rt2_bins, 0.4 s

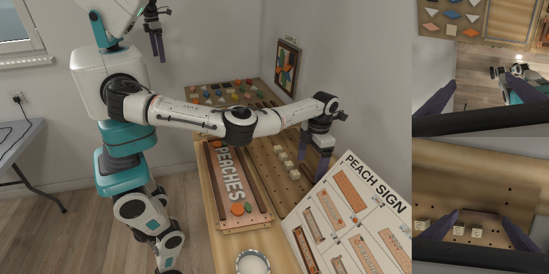R 590 -423 37, 0 0 -100, -28 -96 0, 114. L 289 341 321, 0 0 -100, 0 -100 0, 128. Base. Camera 30 -865 635, 30 77 -56, 91 -41 -8

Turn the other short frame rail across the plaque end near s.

0 128 129 113 128 128 128 28 128 128 128 128 128 128 0 128 128 128
